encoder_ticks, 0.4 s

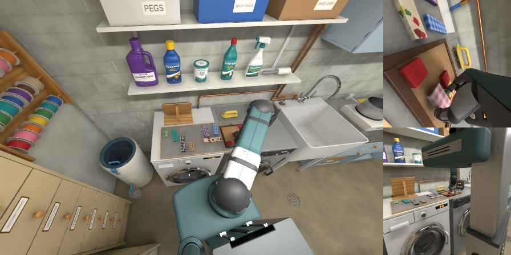R joints 45 71 102 -40 -45, 449 -401 40, -9 -50 -86, 98 -18 0, 22, tips 15 20 124, 15 70 126, 7 44 66. Torso joints 864. Base. Camera 12 152 958, 58 -17 -79, -28 -96 0
2555,2853,3213,1595,1540,22,15,20,124,15,70,126,7,44,66,864,0,0,2048

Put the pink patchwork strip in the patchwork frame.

2558,2873,3194,1594,1538,7,15,26,123,16,63,125,7,44,66,864,0,0,2048
